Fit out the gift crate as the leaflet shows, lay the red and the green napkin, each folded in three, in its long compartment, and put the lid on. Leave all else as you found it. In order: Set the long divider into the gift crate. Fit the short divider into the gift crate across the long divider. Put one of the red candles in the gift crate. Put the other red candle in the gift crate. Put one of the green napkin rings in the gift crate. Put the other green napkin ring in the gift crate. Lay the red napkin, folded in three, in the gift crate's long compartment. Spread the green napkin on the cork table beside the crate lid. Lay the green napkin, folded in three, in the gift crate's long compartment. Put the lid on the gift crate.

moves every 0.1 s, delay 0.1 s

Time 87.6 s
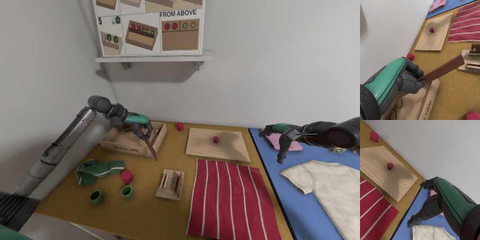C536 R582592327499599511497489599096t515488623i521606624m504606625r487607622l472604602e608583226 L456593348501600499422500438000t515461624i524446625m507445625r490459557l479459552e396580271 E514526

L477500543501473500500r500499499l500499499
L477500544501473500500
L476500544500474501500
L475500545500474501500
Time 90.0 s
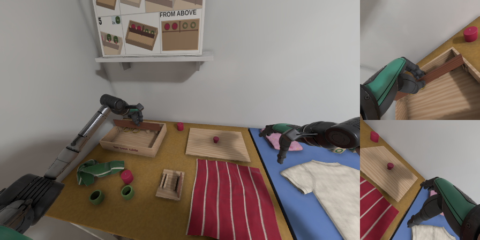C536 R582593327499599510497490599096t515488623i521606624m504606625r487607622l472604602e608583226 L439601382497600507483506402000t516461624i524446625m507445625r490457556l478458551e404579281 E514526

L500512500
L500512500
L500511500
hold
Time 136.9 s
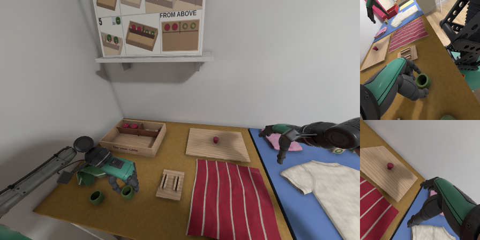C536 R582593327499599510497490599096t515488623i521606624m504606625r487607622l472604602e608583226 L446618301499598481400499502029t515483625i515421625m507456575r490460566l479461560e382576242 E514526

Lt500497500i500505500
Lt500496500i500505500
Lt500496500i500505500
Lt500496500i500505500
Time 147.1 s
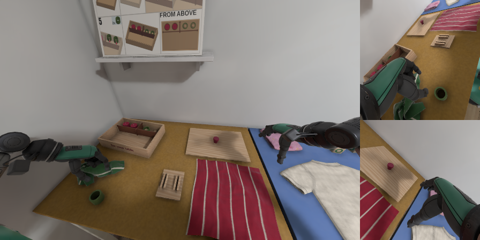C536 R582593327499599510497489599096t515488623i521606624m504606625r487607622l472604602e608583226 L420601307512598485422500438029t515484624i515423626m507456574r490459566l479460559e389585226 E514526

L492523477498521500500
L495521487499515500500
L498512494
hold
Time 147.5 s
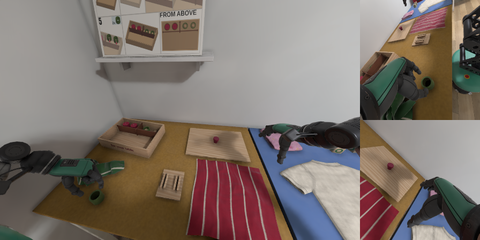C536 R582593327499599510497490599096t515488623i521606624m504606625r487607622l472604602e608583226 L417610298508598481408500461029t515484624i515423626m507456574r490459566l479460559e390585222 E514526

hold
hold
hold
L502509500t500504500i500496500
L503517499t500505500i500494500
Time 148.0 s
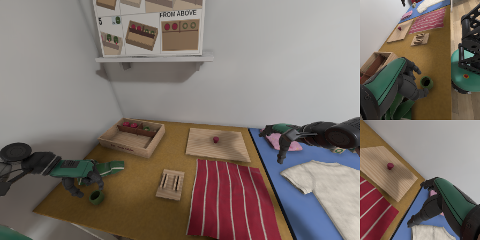C536 R582593327499599510497490599096t515488623i521606624m504606625r487607622l472604602e608583226 L417610298508598481408500461029t515484624i515423626m507456574r490459566l479460559e390585222 E514526

L502519499t500505500
L501515500
L500509500
hold
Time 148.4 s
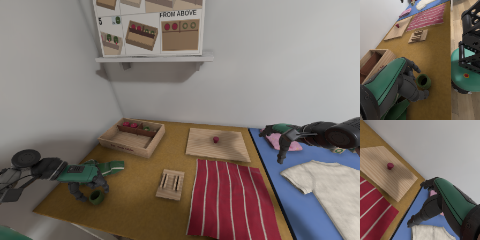C536 R582593327499599510498490599096t515488623i521606624m504606625r487607622l472604602e608583226 L418617298508598481408500461037t515489624i515417626m507456574r490459566l479460559e391586220 E514526

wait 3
Lt500496500i500502500
Lt500494500i500504500
hold
Lt500496500i500505500
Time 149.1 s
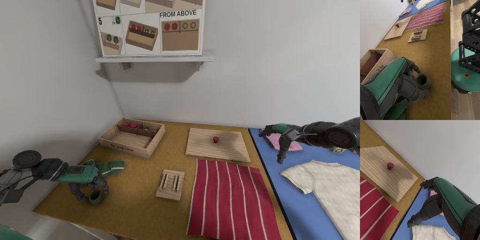C536 R582593327499599510497490599096t515488623i521606624m504606625r487607622l472604602e608583226 L418618298508598481408500461031t515485624i515420626m507456574r490459566l479460559e391586220 E514526

Lt500496500i500505500
Li500506500
Lt500496500i500506500
Lt500496500i500506500
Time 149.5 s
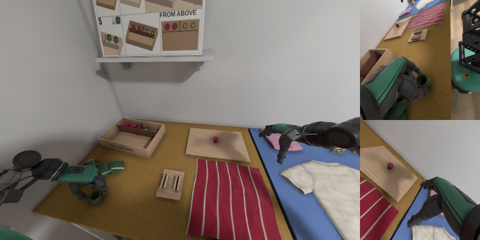C536 R582593327499599510497490599096t515488623i521606624m504606625r487607622l472604602e608583226 L418618298508598481408500461024t515481624i515426626m507456574r490459566l479460559e391586220 E514526

Lt500496500i500507500
Lt500498499i500504499
Lt501494499i501507498m500500499r500500499l500500499
Lt501489498i501510497m500500497r500500497l500500497
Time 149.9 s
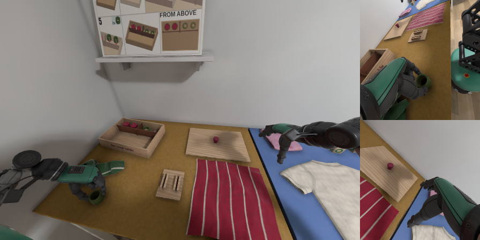C536 R582593327499599510497490599096t515488623i521606624m504606625r487607622l472604602e608583226 L418618298508598481408500461022t515480624i515429626m507456574r490459566l479460559e391586220 E514526

L500497500t501487498i501511498
L501486500i501511498m500500497r500500497
L501472500m500500497r500500497l501499498
L502459503500499500500m500500497l501499498
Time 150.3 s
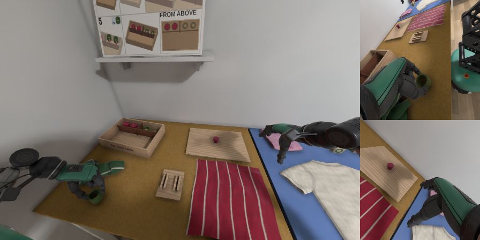C536 R582593327499599510497490599096t515488623i521606624m504606625r487607622l472604602e608583226 L418614298508598481408500461020t515479624i515430626m507456571r490460563l479460556e391586220 E514526

L504454508500495500500m500500497r500500497l501499498e486487515
L510465522499487500500m500500497r500500497l500500498e486486518
L517480536499478500500e490491521
L520492544500473500500m500500497r500499497l500500498
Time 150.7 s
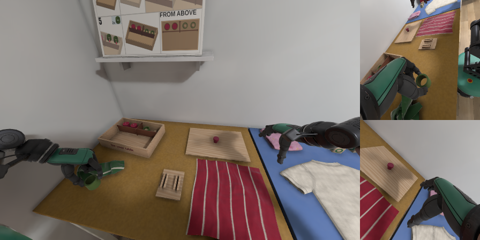C536 R582593327499599511498489599096t515488623i521606624m504606625r487607622l472604602e608584226 L421598305510598482414499449020t515479624i515430626m507456567r490460559l479459554e386582226 E514526

L520498544501471500500
L519500543501471499500
L519500542501471499500t500488497m500499498r499499499l500499499
L518501542501471500500
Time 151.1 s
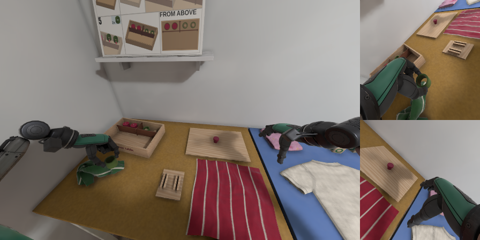C536 R582592327500599510498490599096t515488623i521606624m504606625r487607622l472604602e608583226 L429597323517598487440499420020t515479624i515430626m507456564r490459557l479459552e384579235 E514526

L518501541501471500500
L518501540501470500500i502512497r500499499
L518500540501470500500
L518500540501470500500e502486539
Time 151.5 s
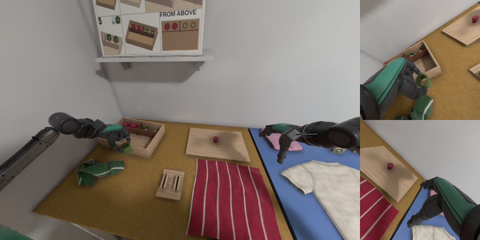C536 R582592327500599510498490599096t515488623i521606624m504606625r487607622l472604602e608583226 L436597337520598493473499404021t515478624i515430626m507455563r490458556l478458551e382574246 E514526

L516501540501470500500e511496542
L516501540501470500500e523510543
L517501541501471500500e536521545
L520500541501471500500
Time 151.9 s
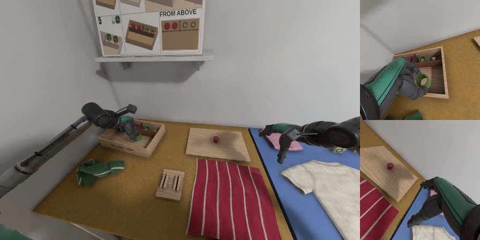C536 R582592327500599511498489599096t515488623i521606624m504606625r487607622l472604602e608583226 L444597356521598503519499402021t515479624i515430625m507455563r490457556l478458551e386572263 E514526

L521501542500471500500
L522501544500471501500
L523503544500472501500
L520510536501477501500
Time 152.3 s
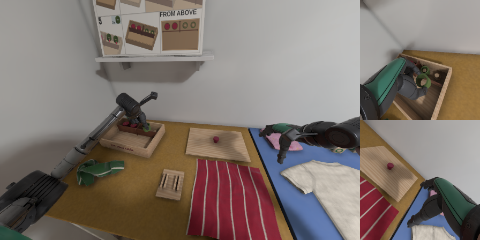C536 R582592327500599510498490599096t515488623i521606624m504606625r487607622l472604602e608583226 L453597375518598511556499417021t515479624i515430625m507455563r490457556l478458551e406579282 E514526

L515518526501484501500
L508523514501491501500
L503523505
L500515500
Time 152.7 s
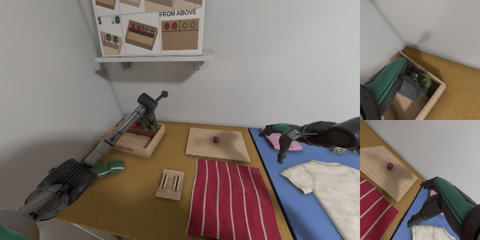C536 R582592327500599510498490599096t515488623i521606624m504606625r487607622l472604602e608583226 L457604384515598515572500431021t515479624i515430625m507455563r490457556l478458551e421580291 E514526

L500506499
hold
hold
hold
L501504499499500500500
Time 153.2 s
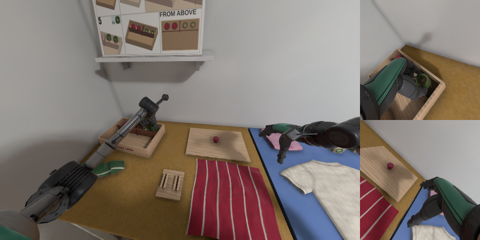C536 R582592327499599510497490599096t515488623i521606624m504606625r487607622l472604602e608583226 L458607384514598516572501430021t515479624i515430625m507455563r490457556l478458551e421581290 E514526

L502508499498500500500
L502511499
L500512499
L500512499
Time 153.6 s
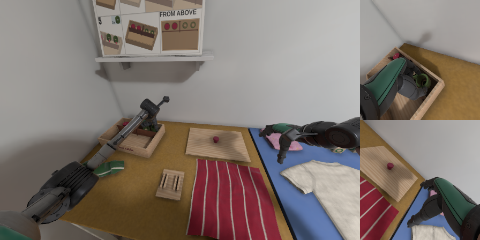C536 R582592327499599510498490599096t515488623i521606624m504606625r487607622l472604602e608583226 L458611384514598514572499430021t515479624i515430625m507455563r490457556l478458551e422582290 E514526

L500510500
L500509500
L500508500
hold
